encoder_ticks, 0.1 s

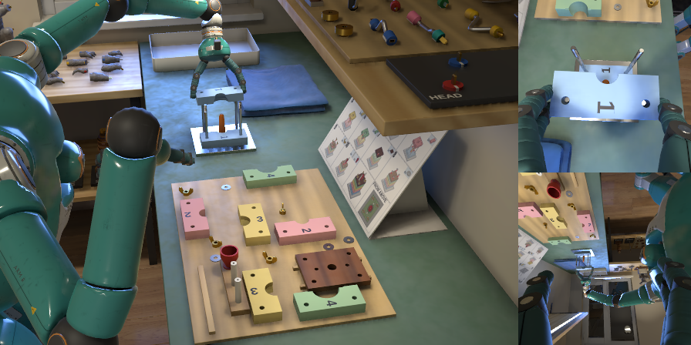R joints 41 67 39 128 132 -101 -105, 302 -243 332, 8 76 -64, -100 10 -1, 126, tips 0 -75 146, 12 74 147, -12 74 147. L joints 116 75 -125 46 -20 85 154, 565 445 142, -2 -52 -86, -100 7 -2, 125, tips 0 74 146, 12 -68 147, -12 -68 147. Torso joints 415. Base. Camera 255 -1190 877, 22 83 -52, 97 -25 0
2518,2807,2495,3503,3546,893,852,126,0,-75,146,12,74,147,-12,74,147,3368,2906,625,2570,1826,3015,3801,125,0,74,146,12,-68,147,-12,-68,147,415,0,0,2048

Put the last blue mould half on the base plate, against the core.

2518,2807,2495,3503,3547,893,853,126,0,-75,146,12,74,147,-12,74,147,3355,2905,628,2574,1828,3003,3796,110,0,37,152,12,-39,150,-12,-37,150,415,0,0,2048
